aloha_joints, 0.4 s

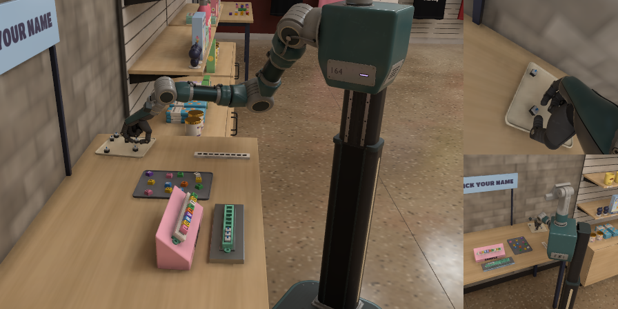R joints -25 30 51 95 18 -68 34, 239 -659 30, 0 0 -100, 33 -95 0, 10, tips 18 29 107, 17 65 108, 7 44 74, -10 40 66, -22 39 60. Torso joints 775. Base. Camera 1329 456 678, -76 -51 -41, -56 83 2
[-0.436, 0.532, 0.886, 1.659, 0.318, -1.179, 0.601, 0.11, 0.018, 0.029, 0.107, 0.017, 0.065, 0.108, 0.007, 0.044, 0.074, -0.010, 0.040, 0.066, -0.022, 0.039, 0.060, 0.775, 0.000, 0.000, 0.000]

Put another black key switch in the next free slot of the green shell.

[-0.321, 0.521, 0.854, 1.642, 0.109, -1.341, 0.852, 0.11, 0.018, 0.029, 0.107, 0.018, 0.065, 0.108, 0.006, 0.044, 0.073, -0.010, 0.040, 0.066, -0.021, 0.039, 0.060, 0.774, 0.000, 0.000, 0.000]
